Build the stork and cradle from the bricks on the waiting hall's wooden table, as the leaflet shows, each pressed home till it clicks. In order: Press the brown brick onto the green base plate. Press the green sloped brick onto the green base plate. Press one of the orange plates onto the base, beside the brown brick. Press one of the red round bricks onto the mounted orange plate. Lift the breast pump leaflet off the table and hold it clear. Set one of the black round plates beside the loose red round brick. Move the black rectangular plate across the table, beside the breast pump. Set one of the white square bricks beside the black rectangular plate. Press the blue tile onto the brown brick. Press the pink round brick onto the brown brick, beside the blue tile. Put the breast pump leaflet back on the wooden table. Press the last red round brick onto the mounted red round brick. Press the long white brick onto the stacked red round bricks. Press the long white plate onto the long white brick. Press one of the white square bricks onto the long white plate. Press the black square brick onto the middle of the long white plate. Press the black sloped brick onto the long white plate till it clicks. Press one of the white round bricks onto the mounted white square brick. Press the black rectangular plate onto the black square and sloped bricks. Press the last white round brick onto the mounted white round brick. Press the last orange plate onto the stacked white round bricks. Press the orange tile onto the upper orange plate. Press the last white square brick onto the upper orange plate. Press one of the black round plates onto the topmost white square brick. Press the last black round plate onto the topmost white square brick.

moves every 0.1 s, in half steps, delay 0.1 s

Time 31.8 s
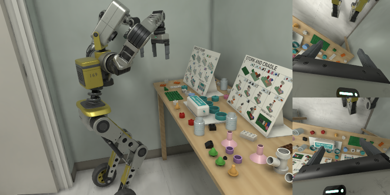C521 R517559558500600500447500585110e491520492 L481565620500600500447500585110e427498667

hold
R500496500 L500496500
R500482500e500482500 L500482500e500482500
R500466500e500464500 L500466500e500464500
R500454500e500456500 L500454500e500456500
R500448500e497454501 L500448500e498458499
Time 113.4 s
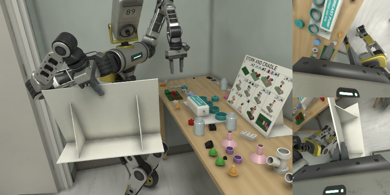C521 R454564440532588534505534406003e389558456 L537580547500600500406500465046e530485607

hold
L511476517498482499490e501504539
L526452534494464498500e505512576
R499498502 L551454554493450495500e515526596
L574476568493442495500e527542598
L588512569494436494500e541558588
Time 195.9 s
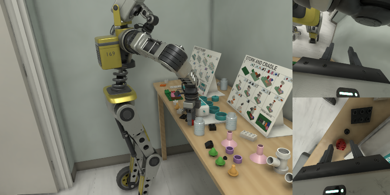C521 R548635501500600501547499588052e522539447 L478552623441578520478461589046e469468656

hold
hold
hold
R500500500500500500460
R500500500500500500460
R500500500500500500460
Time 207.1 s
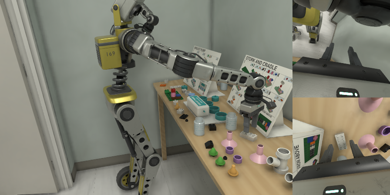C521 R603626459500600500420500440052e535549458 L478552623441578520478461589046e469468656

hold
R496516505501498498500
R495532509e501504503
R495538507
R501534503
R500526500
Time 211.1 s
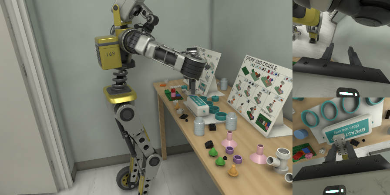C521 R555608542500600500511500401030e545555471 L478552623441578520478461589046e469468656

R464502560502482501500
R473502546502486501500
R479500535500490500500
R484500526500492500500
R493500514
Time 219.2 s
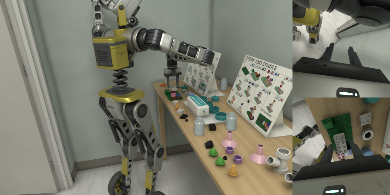C521 R537618607500600500599500514052e576561546 L445552624439578488437461567046e421468649

R514446562500538500500
R517468578500560500500
R518492582500578500500
R520514583500586500500
R520528583500586500500
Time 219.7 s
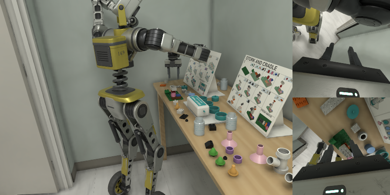C521 R541609625500600500593500464052e574559559 L445552624439578488437461567046e421468649

R520536581501586498500
R517538578501588498500
R505542570503586499500
R496548560503582499500
R495546551501570498500
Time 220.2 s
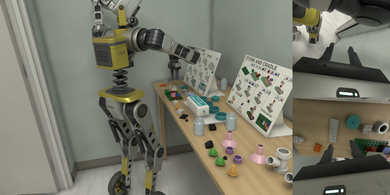C521 R544619645500600500538500407052e563564574 L445552624439578488437461567046e421468649

R497538539501554498500
R498522523503530499500
hold
hold
R500502500500500500500
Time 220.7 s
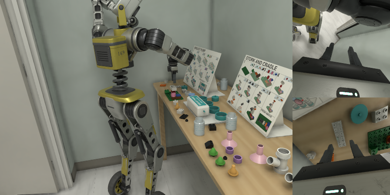C521 R543626652500600500505500400052e555566581 L445552624439578488437461567046e421468649

hold
R500500500
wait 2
R499514502
R499530502
R499536502
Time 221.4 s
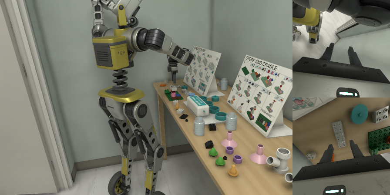C521 R543627653500600500505500400052e555567581 L445552624439578488437461567046e421468649

R501532503500502500500
R499528502
R500526500
R500518500
R500512500
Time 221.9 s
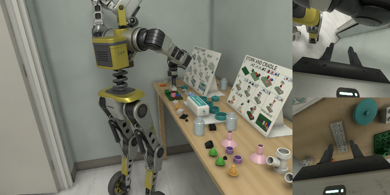C521 R543635653500600500504500400052e552569582 L445552624439578488437461567046e421468649

hold
hold
hold
R500500500500500500460
R500500500500500500460
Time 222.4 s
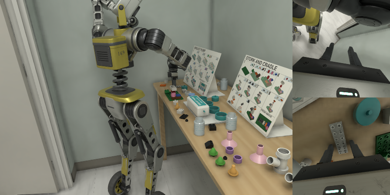C521 R543637653500600500504500400052e551570582 L445552624439578488437461567046e421468649

R500500500500500500466
hold
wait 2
R501466496500492500500
R500432489500480500500
R497422465500450500500
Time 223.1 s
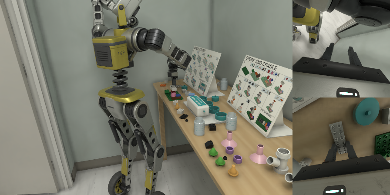C521 R543634653500600500507500400031e553569582 L445552625439578488437461567046e421468649

R493432434500422500500
R491450410498408499500
R489466399498404499500
R486476394497404501500
R484480395497408501500
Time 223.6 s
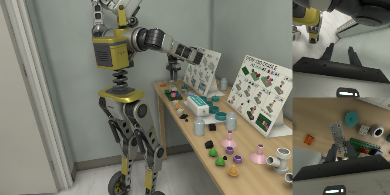C521 R541618635501600501569500427031e568564567 L445552624439578488437461567046e421468649

R483482403497414501500
R483486414497424501500
R486496430497438501500
R491506448500452500500
R493518470500464500500
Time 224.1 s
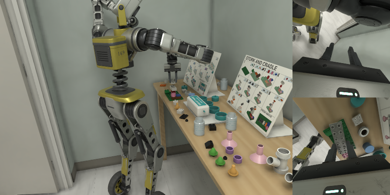C521 R537614610500600500600500493031e577559549 L445552624439578488437461567046e421468649

R496524486499474502500
R499516496497486501500
hold
R499500502
hold
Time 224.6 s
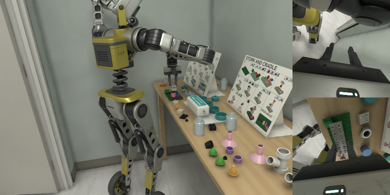C521 R537617606500600500599500514031e577559546 L445552624439578488437461567046e421468649

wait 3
R500502500
R500506500
R500506500
R500506500
R501510498
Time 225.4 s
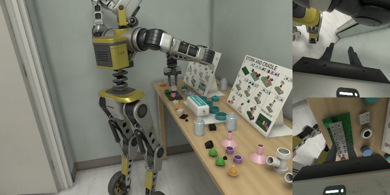C521 R537618606500600500599500513031e577560546 L445552624439578488437461567046e421468649

R499516496
R499522496
R500528494497500501500
R500528494
R501526492
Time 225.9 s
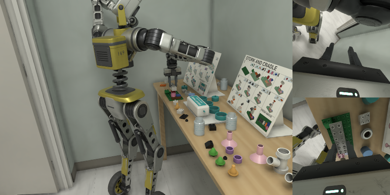C521 R537619606500600501599500514031e577560546 L445552624439578488437461567046e421468649

hold
R501524492
R499514496
R501504498498500499500
R500502500
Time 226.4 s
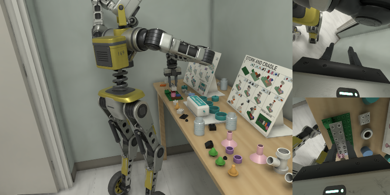C521 R537619606500600501599500514031e577560546 L445552624439578488437461567046e421468649

R500500500
hold
hold
R500500500500500500515
hold
hold
